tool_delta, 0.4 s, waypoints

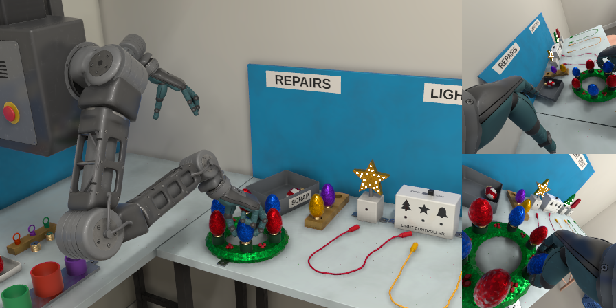R -6 711 1293, 0 100 0, 99 0 15, 36, tips 15 21 124, 24 72 125, 6 72 125, -10 43 56. L -191 484 1609, 2 100 -2, -99 2 -10, 96, tips 15 12 123, 21 -106 124, 4 -106 125, -13 -107 122. Camera 1610, -2 36 93, 100 6 0

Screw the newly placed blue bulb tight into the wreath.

R500501500500500583485t502519496i498490498m500491497r500499501 L500499500500500500500
